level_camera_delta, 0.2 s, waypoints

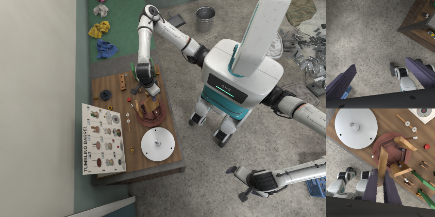R -139 848 438, 1 100 1, -64 -1 77, 13. L 290 923 1, 0 100 0, -76 0 65, 128. Base. Camera 1163, -9 91 40, 100 10 0

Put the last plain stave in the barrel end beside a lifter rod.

R499550496499499500487 L501500501500500500500 B500500500
